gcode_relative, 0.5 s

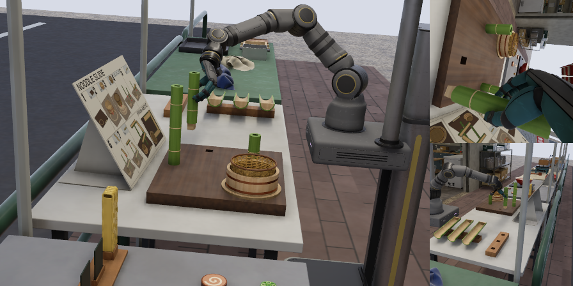R 556 252 173, 60 36 -71, -55 84 -3, 26, tips 15 20 105, 17 59 106, 3 58 105. Base. Camera 399 1877 582, 5 -95 -32, -100 -7 6

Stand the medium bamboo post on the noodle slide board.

G91 G1 X-45.7 Y52.7 Z-24.9 A-0.2 B-0.1 C9.8 S11.3
